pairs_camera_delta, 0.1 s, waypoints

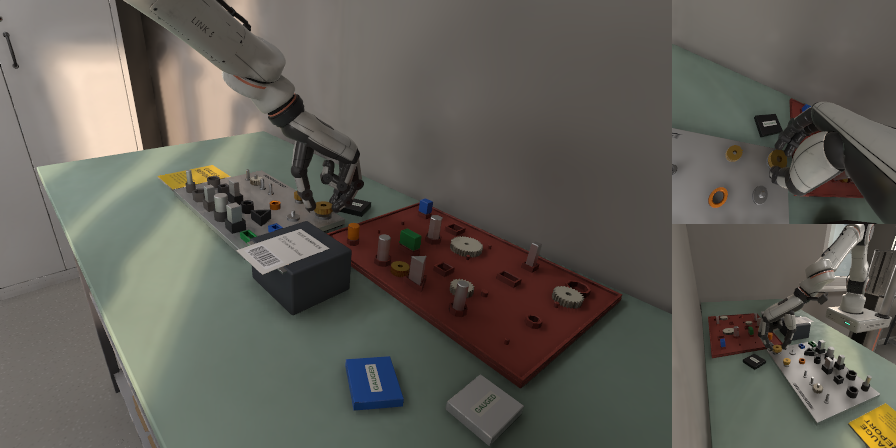R -24 -46 830, -5 88 46, 95 -9 29, 29, tips 22 40 176, 34 91 178, 9 89 178, -14 61 79, -31 59 72. Base. Camera 394, 3 -89 -46

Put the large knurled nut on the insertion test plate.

position x=+0 y=+2 z=+1 rotation rx=+0.0 ry=+0.0 rz=-0.1 grip=-14 thumb thumb_x=+0 thumb_y=+12 thumb_z=-3 index index_x=-1 index_y=-4 index_z=-1 middle middle_x=+0 middle_y=-4 middle_z=-1 ring ring_x=-1 ring_y=+0 ring_z=+0 little little_x=+1 little_y=-1 little_z=+0 | base forward=+0 left=+0 turn_left=+0.0
